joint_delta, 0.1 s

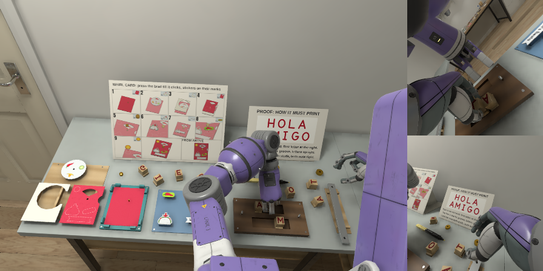R joints 129 62 -135 103 84 -6 43, 544 -211 130, 6 49 -87, 98 14 14, 36, tips 15 21 125, 24 72 125, 6 72 125, -10 41 66. L joints 85 14 -70 61 97 -105 -136, 457 28 52, -1 -25 -97, 100 3 -2, 22, tips 15 -27 124, 24 -63 126, 7 -64 125, -10 -43 57. Torso joints 458. Base. Camera -17 260 894, 67 -1 -74, 4 -100 5

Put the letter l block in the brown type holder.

R500500500500502500499501t500499500m500500500r500500500 L497497498490498500497484t501491498i499506498m499504499r500501500
